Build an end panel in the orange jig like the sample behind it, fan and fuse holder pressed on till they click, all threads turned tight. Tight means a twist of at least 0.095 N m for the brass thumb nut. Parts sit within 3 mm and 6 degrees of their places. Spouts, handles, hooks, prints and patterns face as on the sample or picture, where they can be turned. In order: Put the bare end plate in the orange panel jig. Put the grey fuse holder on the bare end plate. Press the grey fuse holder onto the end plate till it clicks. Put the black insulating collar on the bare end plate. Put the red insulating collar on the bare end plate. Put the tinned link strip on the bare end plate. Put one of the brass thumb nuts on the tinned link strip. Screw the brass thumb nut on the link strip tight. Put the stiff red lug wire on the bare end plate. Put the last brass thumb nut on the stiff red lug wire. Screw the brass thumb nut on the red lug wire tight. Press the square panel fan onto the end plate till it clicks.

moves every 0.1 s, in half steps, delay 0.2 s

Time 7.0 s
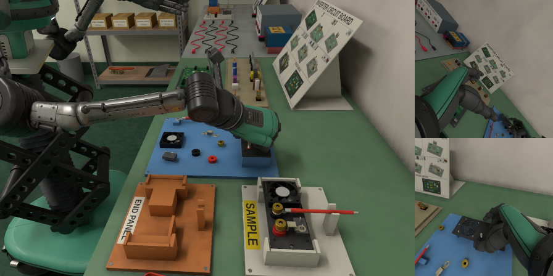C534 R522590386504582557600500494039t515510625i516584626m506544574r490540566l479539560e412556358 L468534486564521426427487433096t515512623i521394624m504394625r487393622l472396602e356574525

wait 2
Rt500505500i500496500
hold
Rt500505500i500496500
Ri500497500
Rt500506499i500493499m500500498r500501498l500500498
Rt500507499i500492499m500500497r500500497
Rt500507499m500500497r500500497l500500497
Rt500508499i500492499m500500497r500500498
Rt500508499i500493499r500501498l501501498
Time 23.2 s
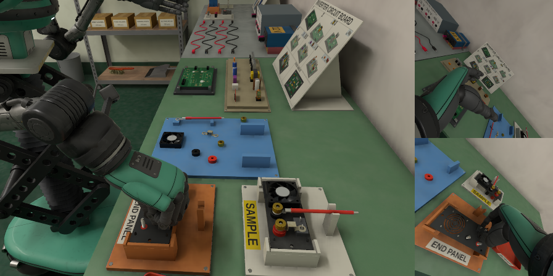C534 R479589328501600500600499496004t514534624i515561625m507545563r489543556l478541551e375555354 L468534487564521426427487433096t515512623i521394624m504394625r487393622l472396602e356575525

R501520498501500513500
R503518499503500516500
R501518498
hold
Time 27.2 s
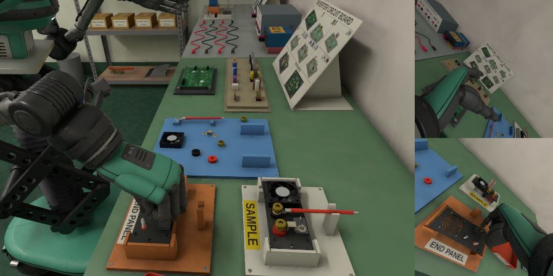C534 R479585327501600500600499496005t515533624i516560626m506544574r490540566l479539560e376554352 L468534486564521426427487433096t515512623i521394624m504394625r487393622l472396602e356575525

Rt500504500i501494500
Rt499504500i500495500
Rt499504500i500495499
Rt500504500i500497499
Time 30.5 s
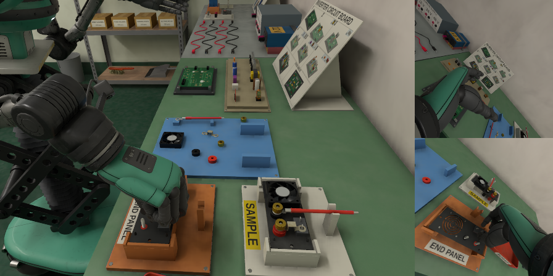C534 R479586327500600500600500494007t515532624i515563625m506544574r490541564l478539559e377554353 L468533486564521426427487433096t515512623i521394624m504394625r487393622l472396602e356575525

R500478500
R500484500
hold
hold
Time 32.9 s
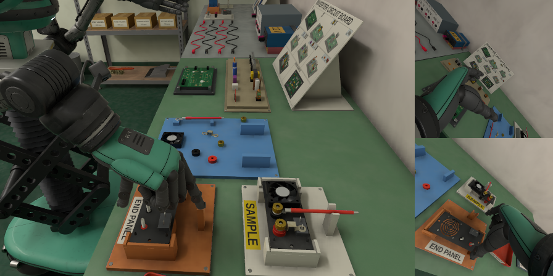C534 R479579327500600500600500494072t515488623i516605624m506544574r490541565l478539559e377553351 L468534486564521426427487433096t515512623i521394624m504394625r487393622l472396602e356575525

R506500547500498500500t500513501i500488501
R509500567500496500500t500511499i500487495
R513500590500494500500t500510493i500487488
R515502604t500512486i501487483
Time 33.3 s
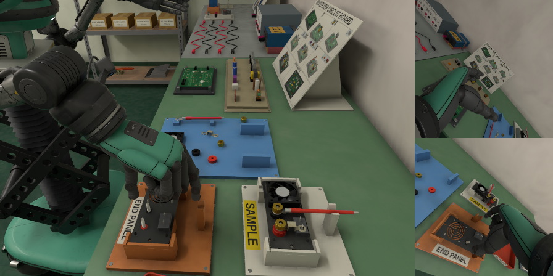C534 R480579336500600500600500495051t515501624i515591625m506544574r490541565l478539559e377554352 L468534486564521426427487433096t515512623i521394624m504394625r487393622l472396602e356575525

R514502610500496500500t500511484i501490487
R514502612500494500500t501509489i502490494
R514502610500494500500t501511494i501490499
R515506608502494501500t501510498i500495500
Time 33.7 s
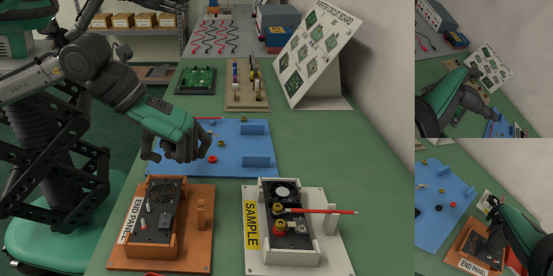C534 R483580354500600500600500498031t516514610i516576608m506544574r490541565l478539559e377556354 L468534486564521426427487433096t515512623i521394624m504394625r487393622l472396602e356575525

R515522602502494501500t500504499i500496500
R513544592t500501500
R508562565
R503568537t501503500i500499500
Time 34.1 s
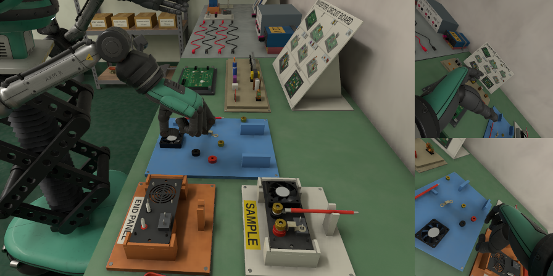C534 R486584378500600500600500502018t516523606i517568608m506544574r490541565l478539559e383559357 L468534486564521426427487433096t515512623i521394624m504394625r487393622l472396602e356575525

R501556515t500500499i500498499
R500536506501498498500t501505498i501494498m500500498r500500499l501500499
R499516502t500501500i500499500m500499500r500500501l501500500
Rt500504499i500497499m500500499r500500499l500500499
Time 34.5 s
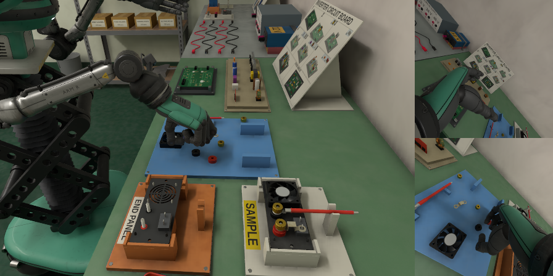C534 R487596383500600500600500503015t517525606i518565607m506544574r490541565l478539559e381561360 L468534486564521426427487433096t515512623i521394624m504394625r487393622l472396602e356575525

R500500500t500500501i499503501m500500501r500500501l500500501
hold
hold
R504504500i500501500
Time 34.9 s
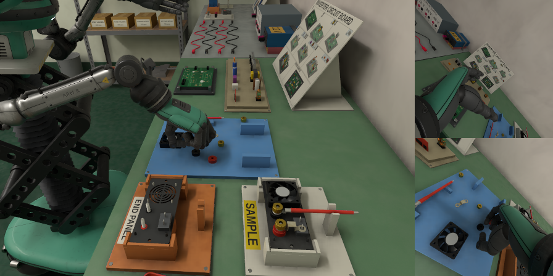C534 R487596383501600500600499503012t517527606i517566607m506543574r490540566l479539559e381561360 L468534486564521426427487433096t515512623i521394624m504394625r487393622l472396602e356575525

R508510501500502500500
R511518500
R508524501
R506522500
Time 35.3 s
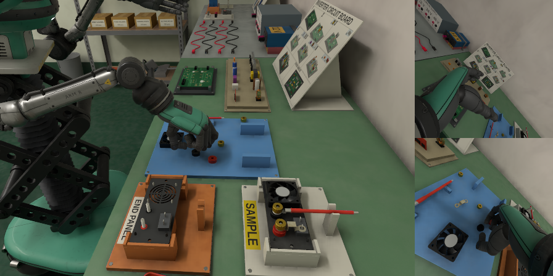C534 R488598383501600500600499502013t517527606i517567608m506543574r490540566l479539560e382562361 L468534486564521426427487433096t515512623i521394624m504394625r487393622l472396602e356575525

R502516501
R500508500
hold
hold
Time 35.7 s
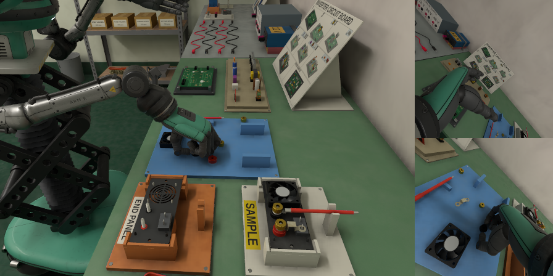C534 R489602384501600500600499502013t517527606i517567608m506543574r490540566l479539560e383563361 L468534486564521426427487433096t515512623i521394624m504394625r487393622l472396602e356575525

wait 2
Rt500505500i500496500
hold
Ri500496501
Ri500496501
Ri500495500
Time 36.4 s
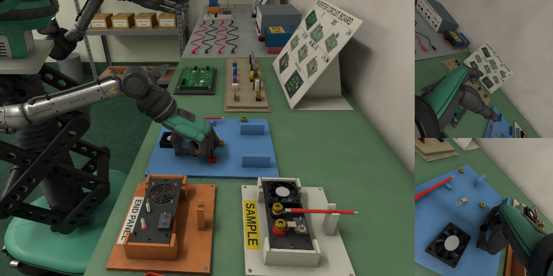C534 R489602383501600500600499502009t517530606i518564607m506543574r490540566l479539560e382563362 L468534486564521426427487433096t515512623i521394624m504394625r487393622l472396602e356575525

Rt500499499i500498499
Rt501503498i501497498m500500497r500500497l500500497
Rt501506497i501495497l501500497
Rm500500497
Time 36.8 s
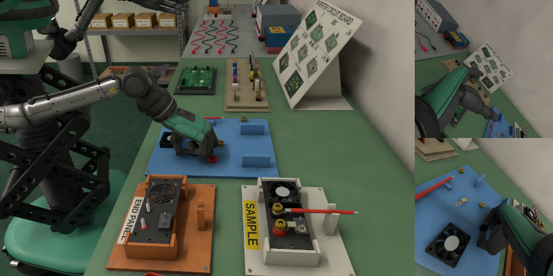C534 R489602383501600500600499502007t517530607i518561608m506543574r490540566l479539560e382563362 L468534486564521426427487433096t515512623i521394624m504394625r487393622l472396602e356575525

Rt501507497i501493497m500500497r500500497l501501498
Rm500500497l500500498
Rm500500497r500500497l500500498
Ri501492497m500500497r499500497l500500498
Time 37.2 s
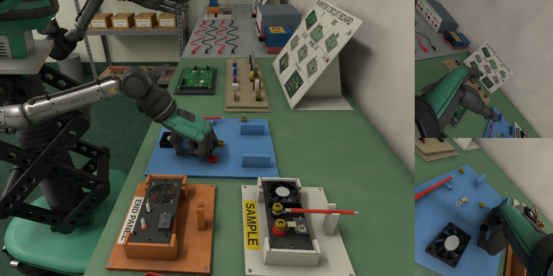C534 R489602383501600500600499502006t518532606i518561607m506544570r491540562l479540556e382563362 L468534486564521426427487433096t515512623i521394624m504394625r487393622l472396602e356575525

R500496500
R501486498t500507497m500500497r500501497l500501498
R501466498
R500444496
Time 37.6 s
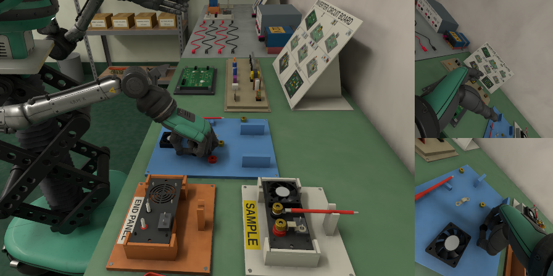C534 R489601383501600500600499502006t518532606i518561608m506544566r490540559l479540554e382562361 L468534486564521426427487433096t515512623i521394624m504394625r487393622l472396602e356575525

R497424490m500501498r499501498l500501498
R494410481
R487416461
R476440433m500501499r500502499
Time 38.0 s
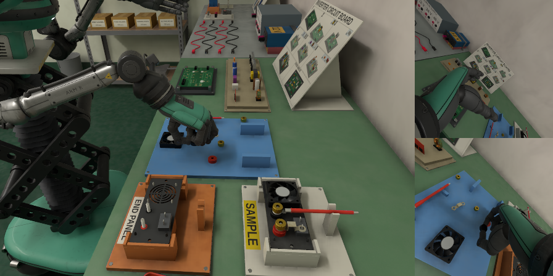C534 R488589382501600500600499502006t518532606i518561608m506544564r490542557l478541552e384560358 L468534486564521426427487433096t515512623i521394624m504394625r487393622l472396602e356575525

R469468412
R465488399
R464498397
R464500397
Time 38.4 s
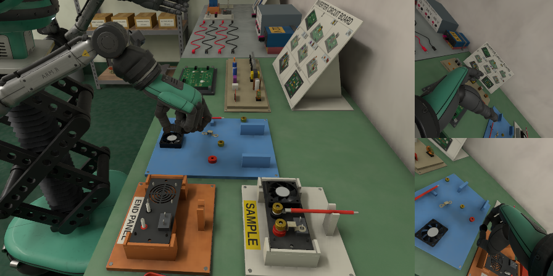C534 R483579368501600500600499502006t518532606i518561608m506545562r490543555l478542551e378557355 L468534486564521426427487433096t515512623i521394624m504394625r487393622l472396602e356575525

R465502399
R465506399
R469520412
R476536433
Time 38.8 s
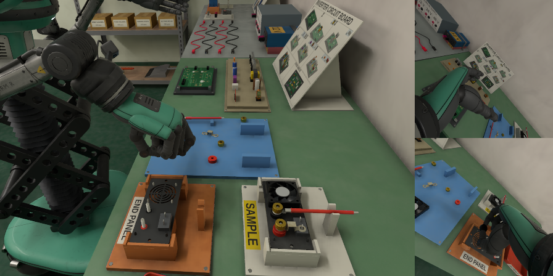C534 R476579347501600500600499503006t518532606i518561608m506545562r490543555l478542551e371555355 L468534486564521426427487433096t515512623i521394624m504394625r487393622l472396602e356575525

R486542458
R491536478
R497522490
R499510497
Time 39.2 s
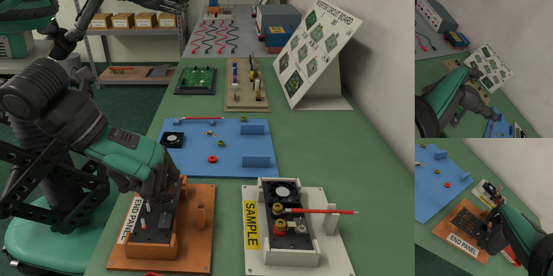C534 R472585335501600501600499503006t518532606i518561608m506545562r490543555l478542551e369555355 L468534486564521426427487433096t515512623i521394624m504394625r487393622l472396602e356575525

hold
hold
hold
hold
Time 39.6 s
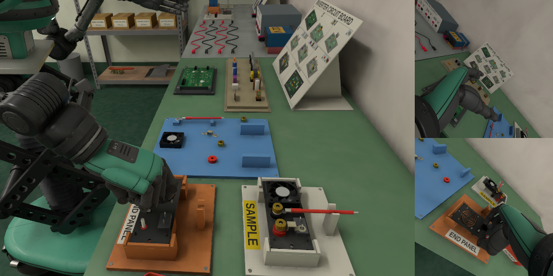C534 R472588334501600500600499502006t518532606i518561608m506545562r490543555l478542551e369555356 L468534486564521426427487433096t515512623i521394624m504394625r487393622l472396602e356575525

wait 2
R500504500
R500510500500498500500
R500514500
R500514500
R499514502
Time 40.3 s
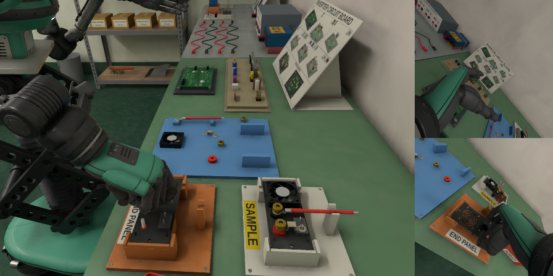C534 R472590334501600500600499503006t518532606i518561608m506545562r490543555l478542551e369555356 L468534486564521426427487433096t515512623i521394624m504394625r487393622l472396602e356575525

R499514502
R500514500
R501512498
hold
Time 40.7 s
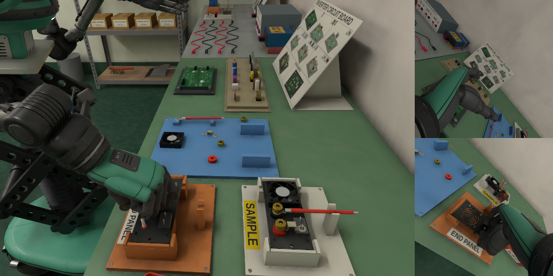C534 R472592334501600500600499503006t518532606i518561608m506545562r490543555l478542551e369556357 L468534486564521426427487433096t515512623i521394624m504394625r487393622l472396602e356575525

R500502500
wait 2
Rt500503499i501496498
Rt501500500i500499500
Rt500499500i500501500
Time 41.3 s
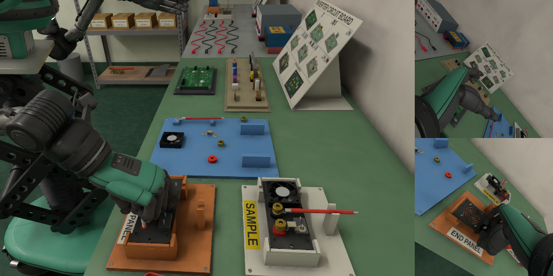C534 R472593334501600500600499503006t518532606i518561608m506545562r490543555l478542551e369556357 L468534486564521426427487433096t515512623i521394624m504394625r487393622l472396602e356575525

Rt500498500i500502500
Rt500497500i500502500
Rt500497500i500503500
Rm500500501r500499501l500500501
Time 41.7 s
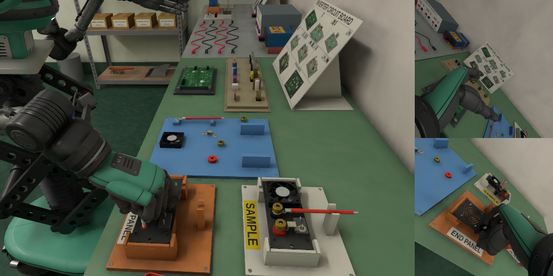C534 R472593334501600500600499503010t518530606i518563608m506545562r490543555l478542551e369556357 L468534486564521426427487433096t515512623i521394624m504394625r487393622l472396602e356575525

Rt499499500m500499505r500498504l500499504
Rm500498507l501497504
Rm500498507r500498506l501498505
Rm500500506r500499504l500500503
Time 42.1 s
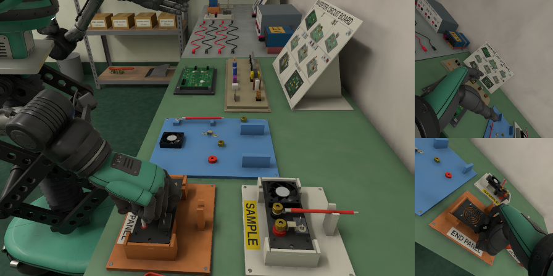C534 R472593334501600500600499503012t517528606i518566608m506544567r490542559l478540554e369556357 L468534486564521426427487433096t515512623i521394624m504394625r487393622l472396602e356575525

Rm500500505l500500503
Rr500500502
R499494502t500499500i499501500m500500501r500500502l501500502
R501484503r500500502
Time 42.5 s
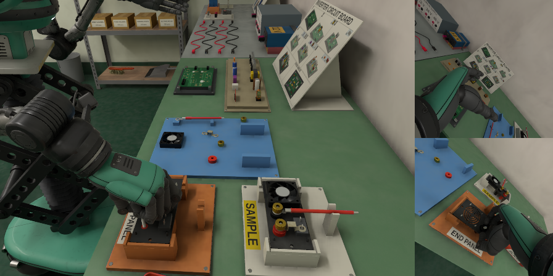C534 R472593334501600500600499503012t517528606i518566608m506543573r490541563l478539557e369556357 L468534486564521426427487433096t515512623i521394624m504394625r487393622l472396602e356575525

R505466508500502500500r500500502
R510446519500506500500m500500501l500500501
R523440541500514500500
R539454568500526500500
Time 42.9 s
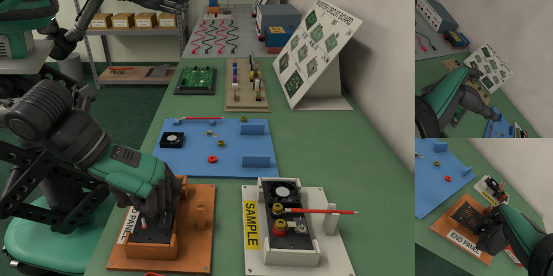C534 R473587336501600500600499502013t517527606i517567608m506543574r490540565l479539559e369555356 L468534486564521426427487433096t515512623i521394624m504394625r487393622l472396602e356575525

R550474589500538500500
R554490597500542500500
R555496599500544500500
R555500599502544501500
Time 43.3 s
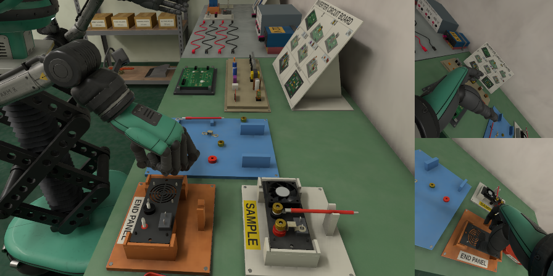C534 R481581352500600500598500479013t517527606i517567608m506543574r490540566l478539560e377558357 L468534486564521426427487433096t515512623i521394624m504394625r487393622l472396602e356575525

R554510597500544500500
R550528589500538500500
R539550572500528500500
R525566548500516500500
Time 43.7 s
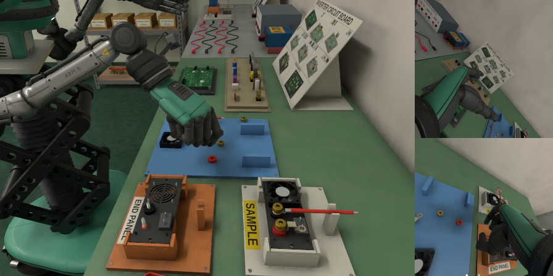C534 R492583371500600500587500451013t517527606i517567608m506543574r490540566l478539560e392564363 L468534486564521426427487433096t515512623i521394624m504394625r487393622l472396602e356575525

R511564523
R505548510
R500526504
R499510502
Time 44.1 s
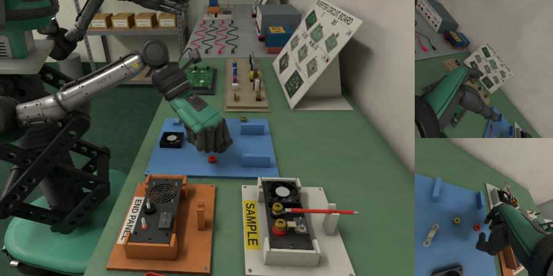C534 R496595378500600500583500445013t517527606i517567608m506543574r490540566l478539560e395567368 L468534486564521426427487433096t515512623i521394624m504394625r487393622l472396602e356575525

R500502500
hold
hold
hold
R503502497
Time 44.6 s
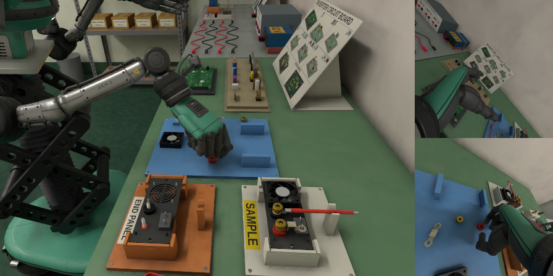C534 R496597378500600500583500445013t517527606i517567608m506543574r490540566l478539560e394567368 L468534486564521426427487433096t515512623i521394624m504394625r487393622l472396602e356575525

R508508496
R510516495501500498500
R508522495e501498498
R504522495e499498497
R501516496e499498497
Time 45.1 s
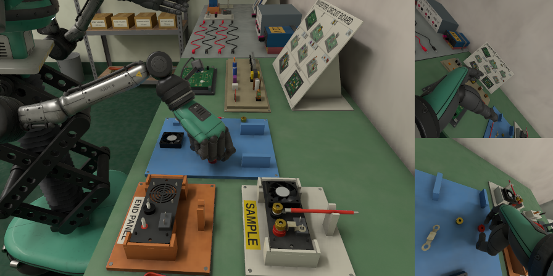C534 R498599377501600500583500445013t517527606i517567608m506543574r490540566l478539560e395567368 L468534486564521426427487433096t515512623i521394624m504394625r487393622l472396602e356575525

R500508500
hold
Ri500501500
R500502500
hold
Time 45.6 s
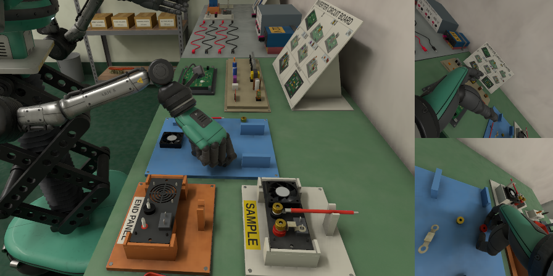C534 R498602377501600500583499445013t517527606i517567607m506543574r490540566l478539560e395567368 L468534486564521426427487433096t515512623i521394624m504394625r487393622l472396602e356574525

hold
Rt500503500i500498500
Rt500505500i500495500
hold
Ri500496500
Rt500501500
Rt500500499i500498499m500500499
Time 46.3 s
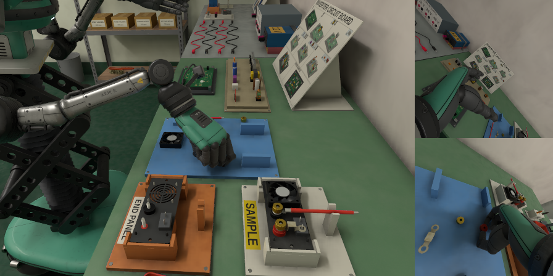C534 R498602377501600500583499445007t517531607i518563608m506543574r490540566l478539560e395567368 L468534486564521426427487433096t515512623i521394624m504394625r487393622l472396602e356574525

Rt501503498i501495498m500500497r500500497l500500497
Rt501505497i501493497l501500497
Rm500500497r500500497
Rt500507498i501493498m500500497r500500497l501501498
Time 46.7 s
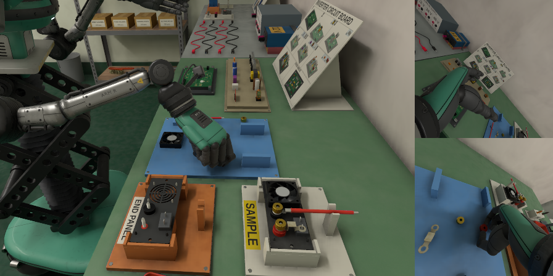C534 R498602377501600500583499445006t518531606i518561607m507543572r490540563l479539557e395567368 L468534486564521426427487433096t515512623i521394624m504394625r487393622l472396602e356574525

Rm500500497l501500498
Ri501492497m500500497r500500497l500500498
Rt500507497m500500497r500500497l500500498
R500500500
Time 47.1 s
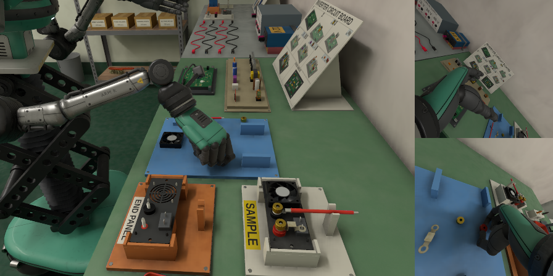C534 R498602377501600500583499445006t518532606i518561608m507543568r490540561l479540555e395567368 L468534486564521426427487433096t515512623i521394624m504394625r487393622l472396602e356574525

R498490499m500500497r500501497l500501498
R499476497
R500450496
R496428492m500501498r499501499l500501499
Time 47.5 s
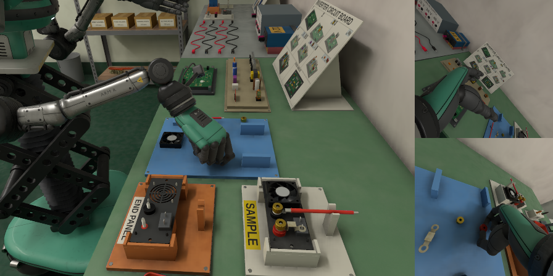C534 R498600376501600500583500445005t518532606i518561608m507544565r490541557l479541552e395566368 L468534486564521426427487433096t515512623i521394624m504394625r487393622l472396602e356574525

R492410482
R483406466500502500500
R469430441500506500500m500501499r500502499l500500499
R453462419499508502500
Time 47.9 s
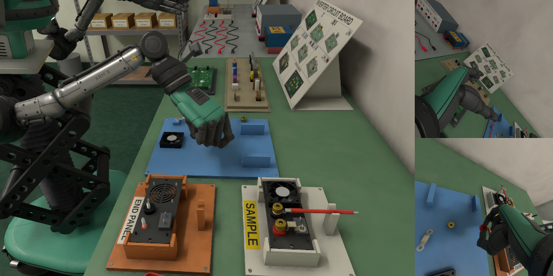C534 R496583373501600500583499444006t518532606i518561608m507545563r490542556l478542552e397564364 L468534486564521426427487433096t515512623i521394624m504394625r487393622l472396602e356574525

R446486403499510502500
R445496401500510500500
R446500399500510500500
R446502399499510502500
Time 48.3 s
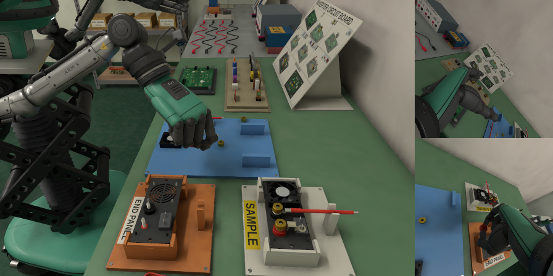C534 R486578355501600500579499439006t518532606i518561608m507545562r490543556l478541551e387563361 L468534486564521426427487433096t515512623i521394624m504394625r487393622l472396602e356574525

R445504401499510502500
R448510404499510502500e455490496
R457526420
R469542441498504499500
